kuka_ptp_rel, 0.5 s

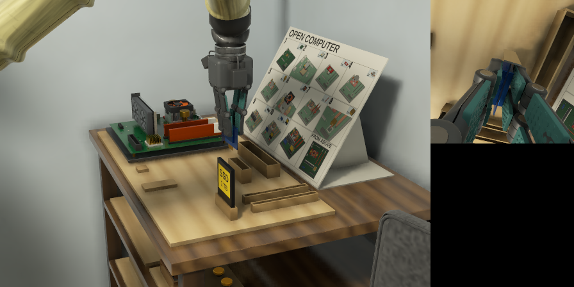R joints 138 34 27 102 -52 -58 -28, 749 -278 123, 0 0 -100, 89 -45 0, 12. Torso joints 588. Camera -215 -1077 544, 71 62 -35, 65 -76 -1

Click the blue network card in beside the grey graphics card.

PTP_REL {A1 -1.07, A2 -9.30, A3 6.16, A4 -1.46, A5 5.01, A6 -0.36, A7 6.72}
GRIP(0.0)
